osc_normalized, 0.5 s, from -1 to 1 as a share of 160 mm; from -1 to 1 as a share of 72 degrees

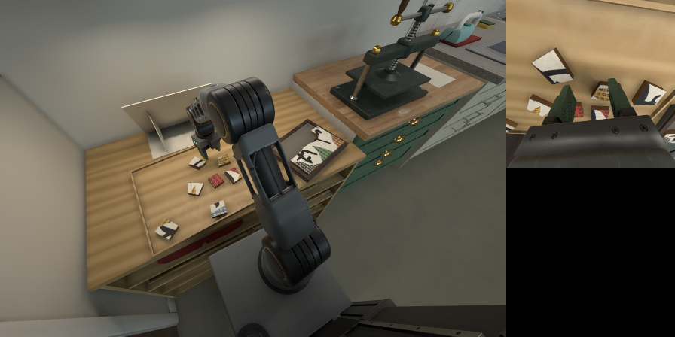R 551 48 65, 0 -1 -100, 35 -94 0, 54. Base. Head -27 54. Camera 5 133 666, 52 -27 -81, -46 -89 0

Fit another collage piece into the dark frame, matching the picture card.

[0.056, 0.365, -0.090, 0.000, -0.002, 0.159, -0.15, 0.000, 0.000, 0.000, 0.000, 0.000]
